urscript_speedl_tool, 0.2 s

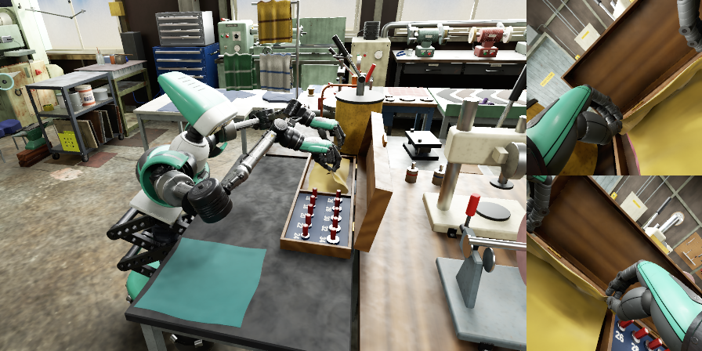R 209 510 984, 42 90 -11, 89 -43 -11, 0, tips 15 44 122, 23 56 125, 6 55 124, -10 43 56, -22 42 51. L 263 514 1170, 42 90 -12, -83 43 35, 0, tips 17 -44 122, 23 -57 125, 5 -54 123, -10 -43 56, -22 -41 51. Base. Camera 606, -2 47 88, 100 3 0

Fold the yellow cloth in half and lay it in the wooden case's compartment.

speedl(in_tool([0.007, -0.076, 0.003, 0.06, 0.00, 0.00]), a=5) # right
rq_move(255) # right
set_thumb([0.000, 0.000, 0.000]) # right
set_index([0.000, 0.000, 0.000]) # right
set_middle([0.000, 0.000, 0.000]) # right
set_ring([0.000, 0.000, 0.000]) # right
set_little([0.000, 0.000, 0.000]) # right
speedl(in_tool([0.012, 0.074, 0.005, -0.06, 0.01, 0.00]), a=5) # left
rq_move(254) # left
set_thumb([0.000, 0.000, 0.000]) # left
set_index([0.000, 0.000, 0.000]) # left
set_middle([0.000, 0.000, 0.000]) # left
set_ring([0.000, 0.000, 0.000]) # left
set_little([0.000, 0.000, 0.000]) # left
set_base([0.000, 0.000, 0.00])
